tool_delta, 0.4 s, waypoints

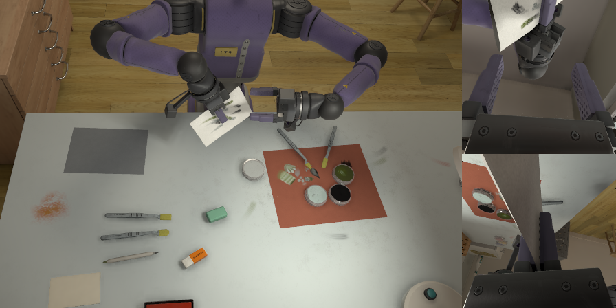R 49 785 629, 42 91 -1, -41 20 89, 2. L 125 726 626, -100 8 4, -4 0 -100, 68. Camera 958, 8 83 55, 100 -9 0

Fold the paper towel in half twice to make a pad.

R501500500500500410498 L510500524500500500500
